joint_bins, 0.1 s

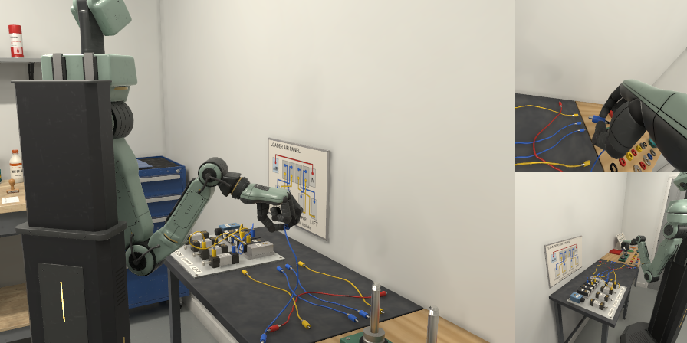R joints 92 9 138 6 -87 0, 107 -522 231, 8 -39 -92, 2 -92 39, 0, tips 22 41 128, 25 67 130, 8 54 76, -14 51 68. Torso joints 668. Base. Camera -1187 -768 651, 95 24 -19, 25 -97 0

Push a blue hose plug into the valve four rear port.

130 135 124 112 132 138 0 128 128 128 128 128 128 128 128 128 128 128 128 128 128 128 128
